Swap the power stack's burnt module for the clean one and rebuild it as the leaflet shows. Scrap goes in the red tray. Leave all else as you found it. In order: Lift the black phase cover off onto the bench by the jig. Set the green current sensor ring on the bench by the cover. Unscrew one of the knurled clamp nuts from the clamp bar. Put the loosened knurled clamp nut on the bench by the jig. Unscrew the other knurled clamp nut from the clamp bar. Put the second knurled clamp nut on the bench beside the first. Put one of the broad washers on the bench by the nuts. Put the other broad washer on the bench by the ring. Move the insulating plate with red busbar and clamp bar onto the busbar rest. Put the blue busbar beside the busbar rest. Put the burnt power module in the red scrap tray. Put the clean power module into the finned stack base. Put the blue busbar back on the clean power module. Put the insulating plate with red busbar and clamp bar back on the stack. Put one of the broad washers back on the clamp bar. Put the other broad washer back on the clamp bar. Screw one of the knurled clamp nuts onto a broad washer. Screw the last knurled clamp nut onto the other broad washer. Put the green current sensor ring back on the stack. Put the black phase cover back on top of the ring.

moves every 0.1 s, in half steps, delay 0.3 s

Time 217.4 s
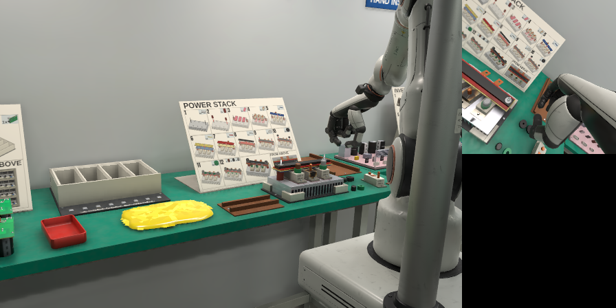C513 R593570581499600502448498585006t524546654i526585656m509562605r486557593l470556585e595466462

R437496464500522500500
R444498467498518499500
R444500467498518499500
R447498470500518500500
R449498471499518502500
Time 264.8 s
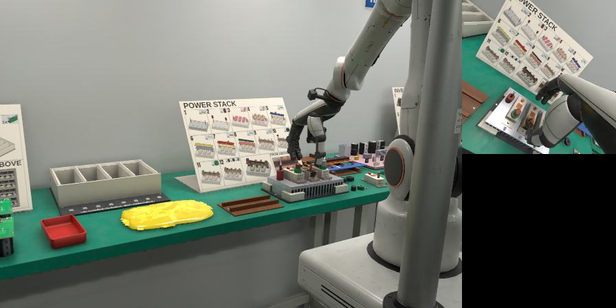C513 R560574557500600500453500588081t521515677i533618678m509617678r486557593l469556585e587460440

hold
hold
R502498501
hold
hold
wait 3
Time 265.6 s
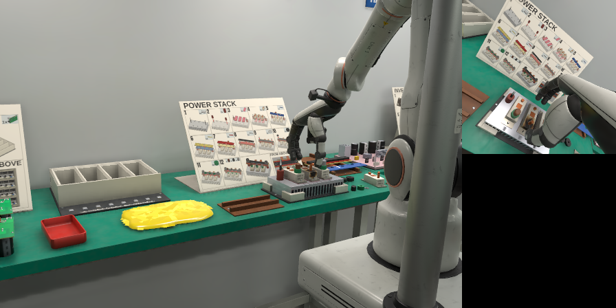C513 R560574557500600500453500588081t521515677i533618678m509617678r486557593l469556585e587460440

R500512500
R500524500
R501526498
R501522498
R501520498500498500500
R500516500
R500508500
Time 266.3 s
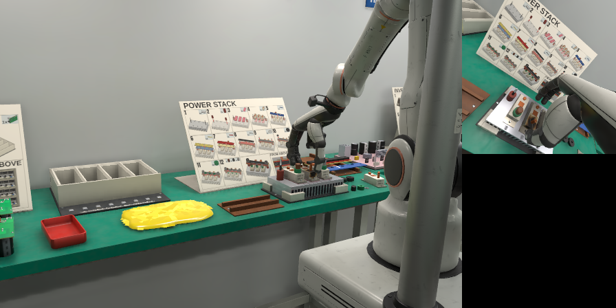C513 R560578557500600500453500588081t521515677i533618678m509617678r486557593l469556585e587460443

hold
hold
Rt500503500i500497500m500497500
Rt500505500i500495500m500495500
Rm500495500
Rt500504500i500495500m500495500
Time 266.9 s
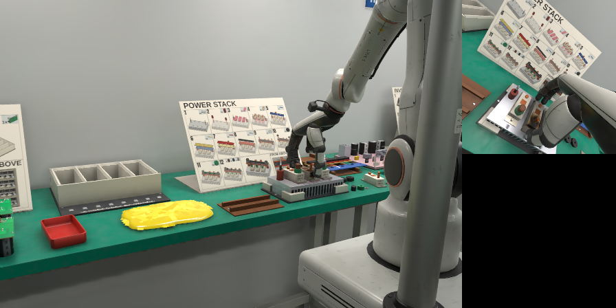C513 R560581557500600500452500588081t521515677i533618678m509617678r486557593l469556585e587461445

Rt500504500i500495500m500495500
Rt500504500i500495500m500495500
Rt500504500i500495500m500495500
Rt500503500i500499500m500499500
Rt500510499i500496499m500497499r500501497l501500497
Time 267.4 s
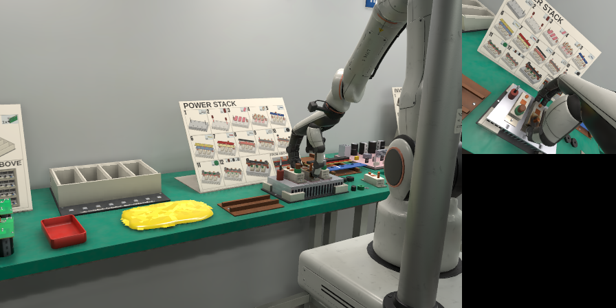C513 R560581557500600500452500588066t522522677i533610678m509609678r486557593l469556585e587461445

Rt501517498i499493499m500493498r500500496l501501496
Rt501518497i499492499m500492498r500500496
Rt501519497i499490499m500490498r500500496l501501496
Rr500500496
Rr500501496l501501497
Rr500501496l500501497
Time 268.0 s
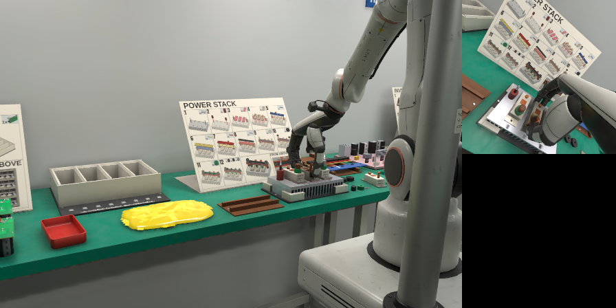C513 R560581557500600500452500588063t522524677i533608678m509608678r486557589l470557581e587461445

hold
R501492498r499501496l500501497
R501482498
R502466501r499501497l500501497
R500454500r500502498
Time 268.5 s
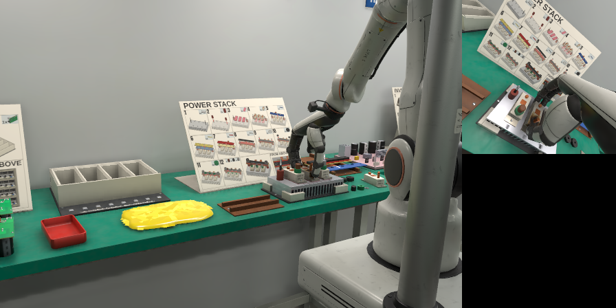C513 R560581557500600500452500588063t522524677i533608678m509608678r486558583l470558576e587461445

R493438495
R481434488
R457448474
R431466461
R414484450
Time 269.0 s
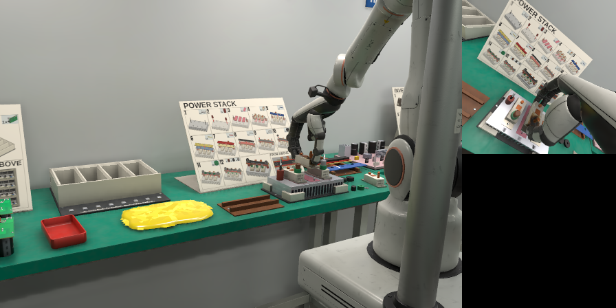C513 R559570557500600500452500588063t521524677i533608678m509608678r486560580l469559572e587460439

R407492447500498500500
R408498445
R406498445499498502500
R408498445
R409498448
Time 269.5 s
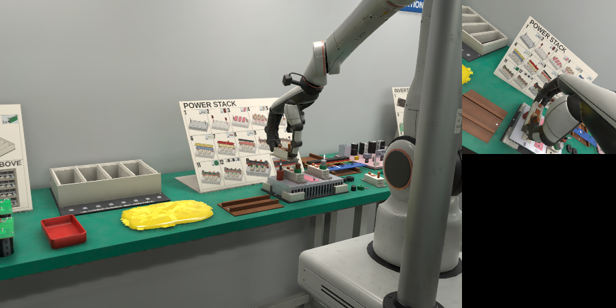C513 R538564545501600500452500588063t521524677i533608678m509608678r486560579l469559572e588460429

R408498445499498502500
R406498445
R405498446
R407500447
R410500446498498504500
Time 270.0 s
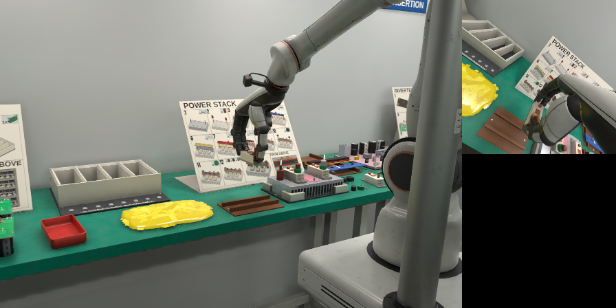C513 R512564530501600501451500587063t521524677i533608678m509608678r486560579l469559572e590460427

R408498445
R410498446499498502500
R408500445
R408500445499498502500
R409498448
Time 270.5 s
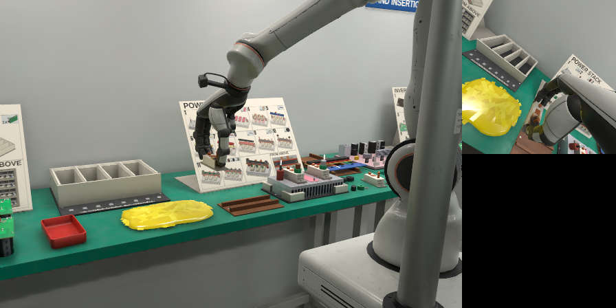C513 R486564515501600501450500587063t521524677i533608678m509608678r486560579l469559572e585460433

R407498447
R410498446497498501500
R410498446499496502500
R408498445
R413498449
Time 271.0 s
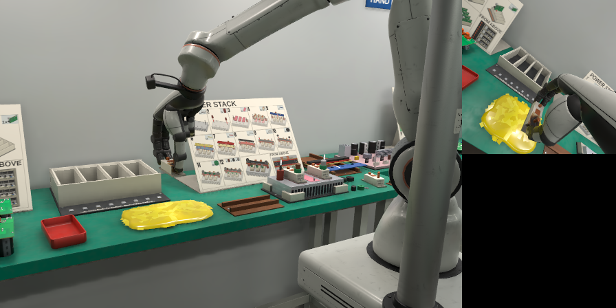C513 R460564501501600501450500586063t521524677i533608678m509608678r486560579l469559572e571461438

R410496446
R410498446499498502500
R410498446
R411498449
R413500449498498504500
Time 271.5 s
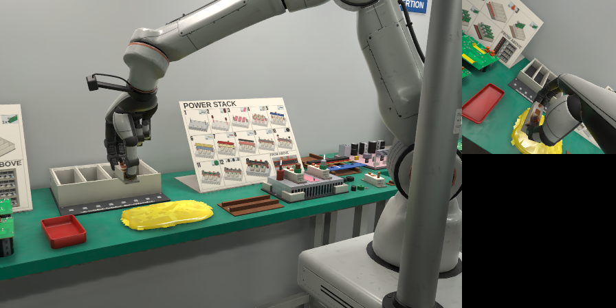C513 R435564486501600500448500586063t521524677i533608678m509608678r486560579l469559572e553467439

R422518453
R434540460501498503500
R457566474501498503500
R477582487
R493572495
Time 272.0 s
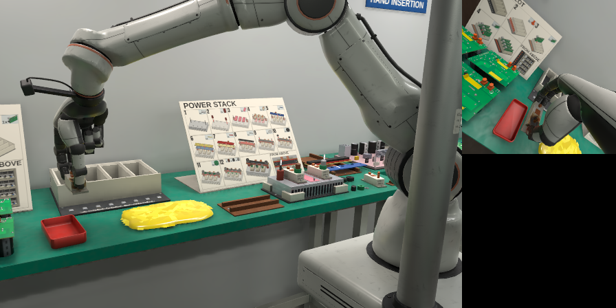C513 R411567472501600500447501585063t521524677i533608678m509608678r486560579l469559572e534478437

R503550499
R506520500
R504504502
Rt502518497m499490497r499501500
hold
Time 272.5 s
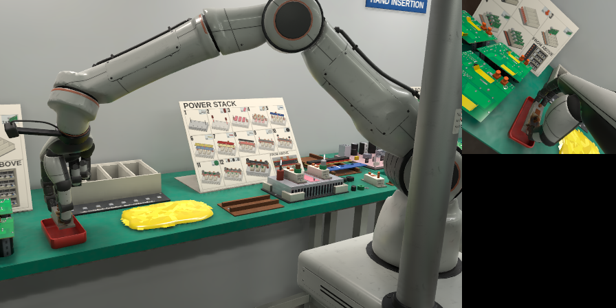C513 R405585469501600500447500585063t521524677i533608678m509608678r486560579l469559572e525486436

hold
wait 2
R504496500
hold
R504496500
hold
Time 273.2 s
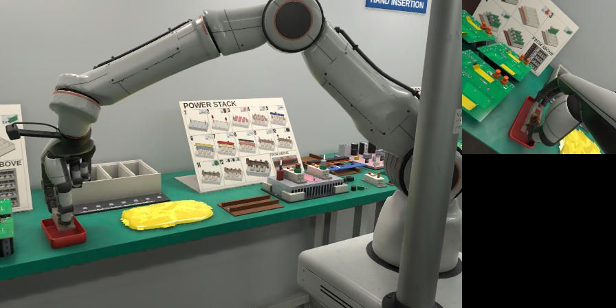C513 R405585469500600500447500585063t522523677i533608678m509607678r485561580l469559572e525486436

hold
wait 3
R502508496500498500500
R500518494
R502522494
R503518497
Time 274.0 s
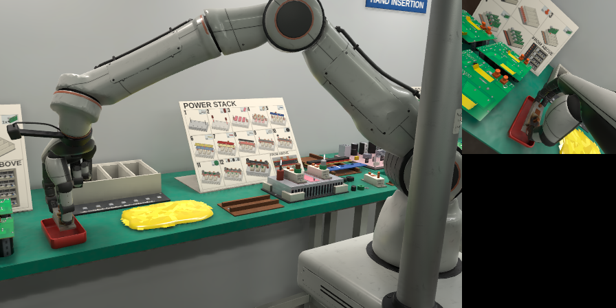C513 R406585469500600500447500585063t522523677i533608678m509607678r485561580l469559572e525486436

R503518499
R502516501
R503510499
Rt500519497m500491498
R503500499
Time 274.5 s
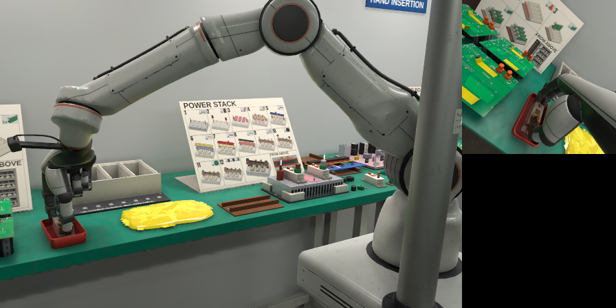C513 R406591468500600500446500584063t522523677i533608678m509607678r485561580l469559572e523488436

hold
Rt500514498i500493499m500493498
Rt500505500i500498500m500498500
Rt500499500i500501500m500501500
Rt500499500i500501500m500501500
Rt500498500i500502500m500502500
R503498499t500498500i500502500m500502500
Rt500495500i500505500m500505500r500499502l500499502
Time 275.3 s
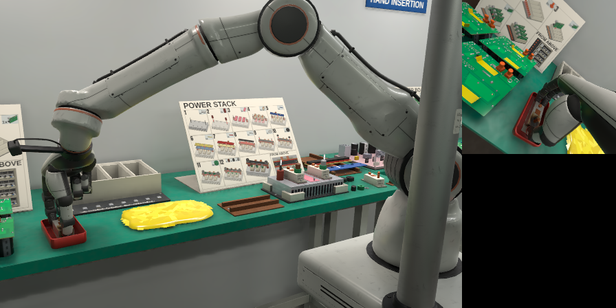C513 R405592468500600500446500584065t522522677i534609678m509608678r485561580l469559572e523488436

R502496501t500497500r500498506
Rr500498505l501497507
R502486501t500496500i500504500m500505500r500498509l501499504
R503468499t500495500i500504500m500507500l501498507
R503452499m500504500r500499506l501499506
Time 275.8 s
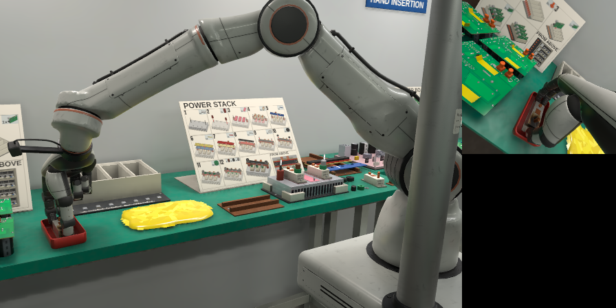C513 R406592468500600500446500584074t522518677i534614678m509613678r485559582l468558574e523488436

R503442499t500499500l501498504
R506426502r500500502l501500502
R514406508
R530402516
R552424525498502499500
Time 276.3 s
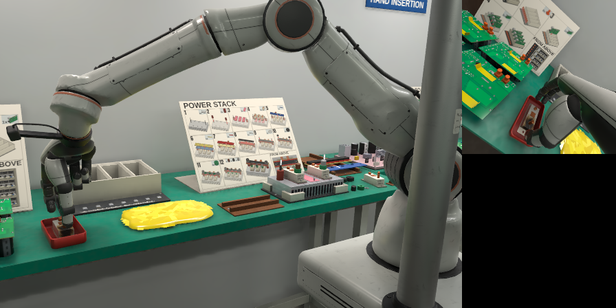C513 R406583468500600500446500584083t522514677i534618678m509619678r486557593l470555583e525485435

R576454537498504499500
R598480551501504498500
R615494557501504498500
R619498559499504497500
R620496561499504497500
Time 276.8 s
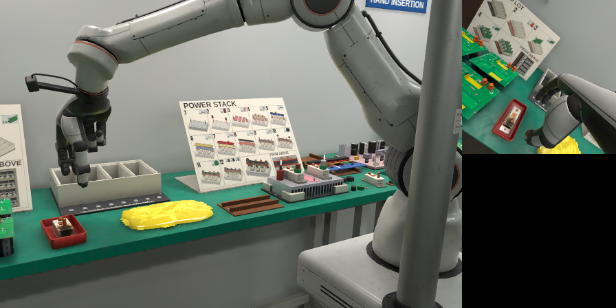C513 R416563474499600500447500585083t522514677i534618678m509619678r486557594l470555584e538475437

R623498563501506498500
R624498561501506498500
R622498560
R620498561499504497500
R622498562501506498500
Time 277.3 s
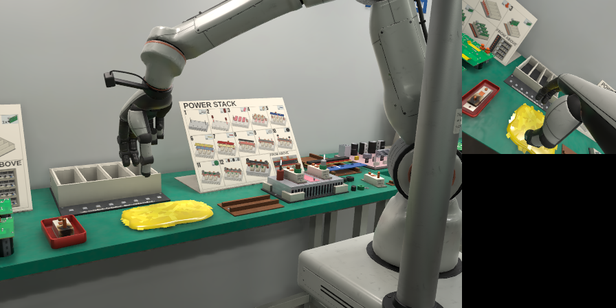C513 R448563490499600500450500587083t522514677i534618678m509619678r486557594l470555584e563464438

R623498563501506498500
R622498560501506498500
R620498561
R622498562502504496500
R622498562502506496500
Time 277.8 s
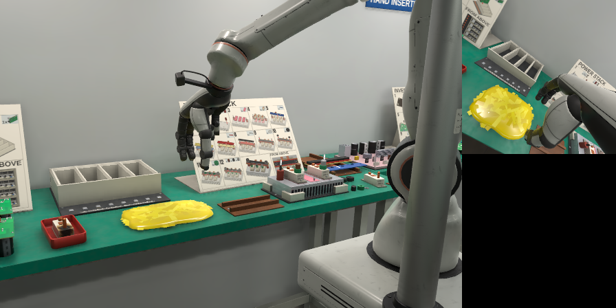C513 R481563507499600499454500589083t522514677i534618678m509619678r486557594l470555584e584460432

R622498562501506498500
R620498561501506498500
R622500562
R618498561502504496500
R620500561502506496500
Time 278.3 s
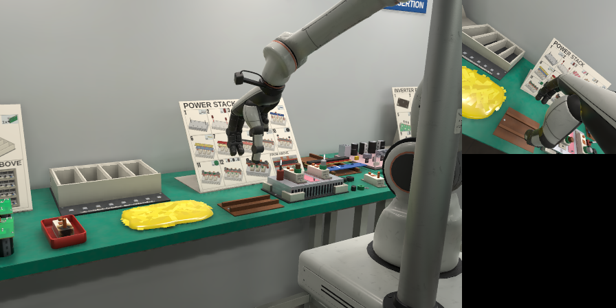C513 R514563524499600499457500591083t522514677i534618678m509619678r486557594l470555584e594460423

R622500562501506498500
R625500564501506498500
R623500565
R621500564500504496500
R620500561500506496500
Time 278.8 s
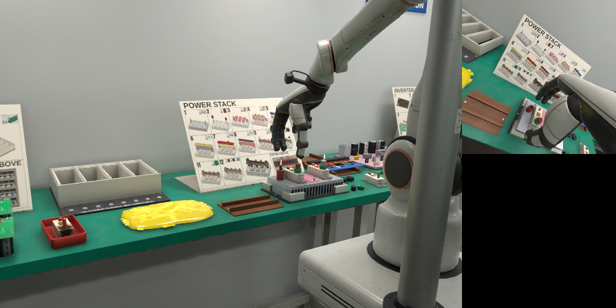C513 R547563541498600499461500592083t522514677i534618678m509619678r486557594l470555584e590460421

R622500562502506496500
R618500561501506498500
R621500564
R621502564501504498500
R616502560501506498500
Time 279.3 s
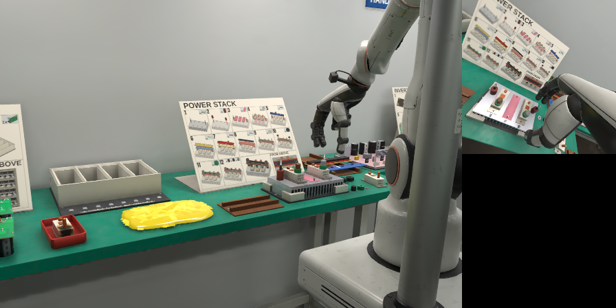C513 R580562558499600499465500594083t522514677i534618678m509619678r486557594l470555584e588460434

R609508555
R592522546502504496500
R564548533
R537578519503502499500
R520586510
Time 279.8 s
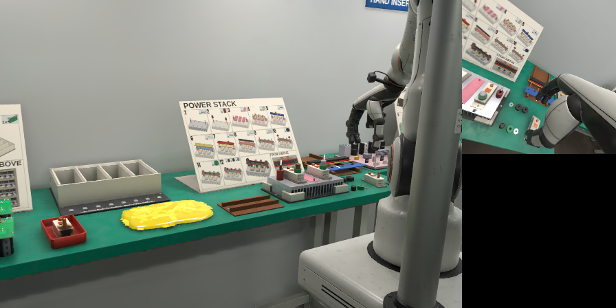C513 R613563575499600499469501595083t522514677i534618678m509619678r486557594l470555584e597463455

R505566504
R498536499
R495514496
hold
R498498499501500498500
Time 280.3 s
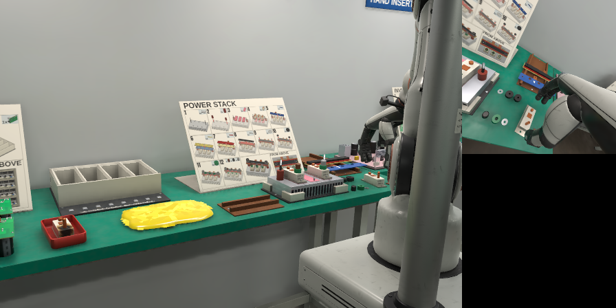C513 R624581580499600499470501595083t522514677i534618678m509619678r486557594l470555584e604469467

R498498499
hold
hold
hold
hold
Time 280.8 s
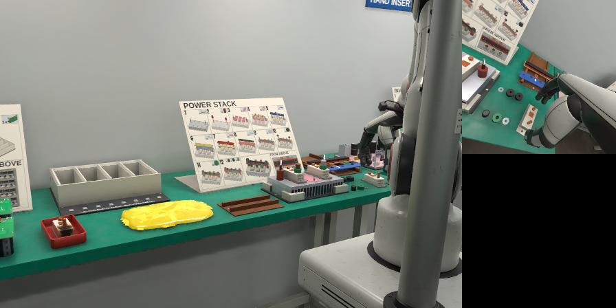C513 R623583580500600500470500596083t522514677i534618678m509619678r486557594l470555584e603469467

hold
R496500498
R494500498
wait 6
R502514501
R504528502
R502534501502502501500
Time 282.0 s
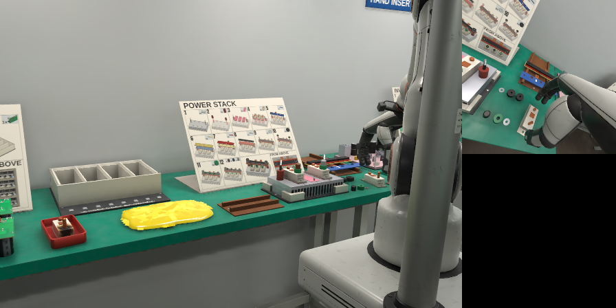C513 R623583580500600500470500596083t522514677i534618678m509619678r486557594l470555584e603469467

R500528500
R501524498
R501520498
R498510499
R498502499
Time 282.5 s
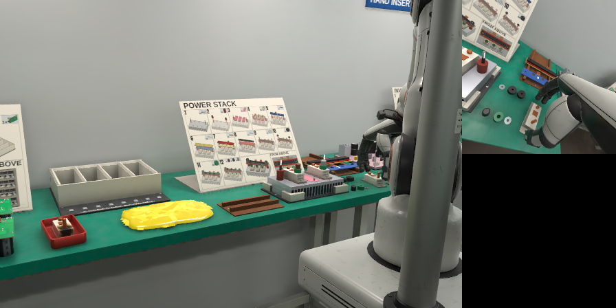C513 R623590581500600500471500596083t522514677i534618678m509619678r486557594l470555584e605471470

hold
hold
Rt500505500i500495500m500495500
hold
Rt500505500i500495500m500495500
Rt500504500i500495500m500495500
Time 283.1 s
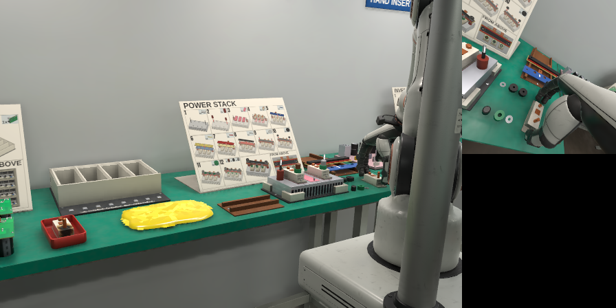C513 R623593581500600500471500596083t522514677i534618678m509619678r486557594l470555584e605472472

Rt500504500i500495500m500495500
Rt500504500i500495500m500495500
Rt500504500i500494500m500495500
Rt499500500i500499500m500499500
Rt500507499i500497499m500497499r500500499l500500499
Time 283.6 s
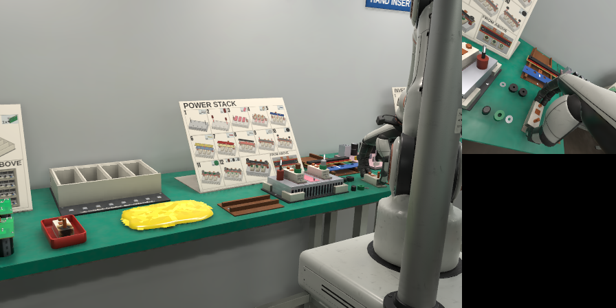C513 R623593581500600500471500596067t522522677i534609678m509610678r486557594l470555584e605472472

Rt501514498i499494498m500495498r500500496l501500496
Rt501518498i499491499m500492498
Rt501517498i499491499r500500496l501501496
Rt501518498i499490499m500491498r500500496l501501496
Rr500501496
Rr500501496l500501497
Rr500501496l500501497
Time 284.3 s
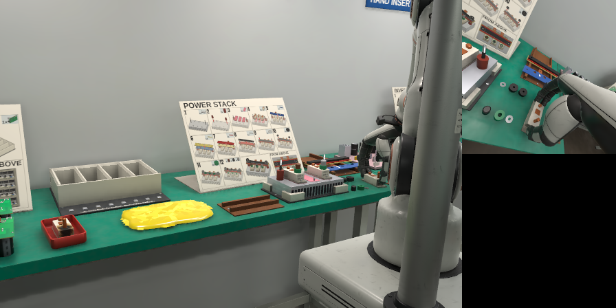C513 R623593581500600500471500596063t522524677i534608678m509608678r486557589l470556580e605472472

hold
R499488497r500501496l500501497
R501472498
R501454498
R498438499t501518497r499502499l500501499
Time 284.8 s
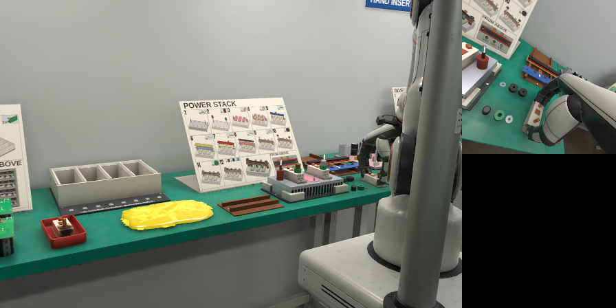C513 R623593581500600500471500596063t522523677i534607678m509608678r486558583l470557575e605472472

R494424498
R487410495
R474408489500496500500r500502499
R456420482
R437448474498494499500
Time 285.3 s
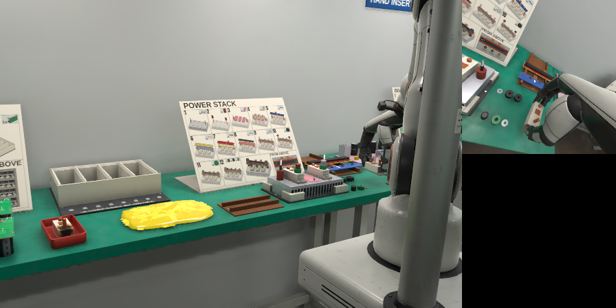C513 R623580581500600501471499596063t522523677i534607678m509608678r486560580l469559572e603468466

R421474470498492499500
R410494466497492501500
R407498464499492502500
R405496462499490502500
R405496462499490502500
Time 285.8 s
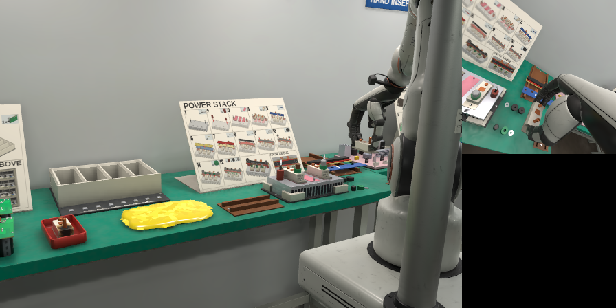C513 R609563576501600501467499594063t522524677i534607678m509608678r486561579l469559572e596463454

R407498462499492502500
R407498464499492502500
R407498464499490502500
R411498464499490502500
R424506469499492502500
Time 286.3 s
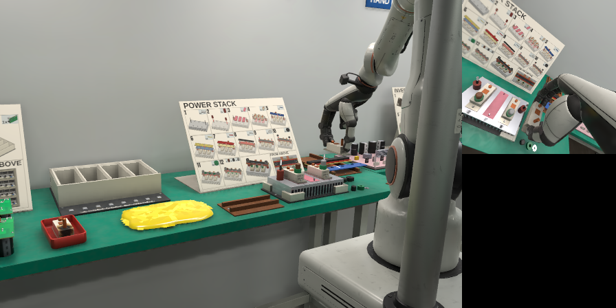C513 R583563566501600501460500592063t522524677i534607678m509608678r486561579l469559572e590461443

R444522477
R470536488499498502500
R489544495
R499544497
R501540498
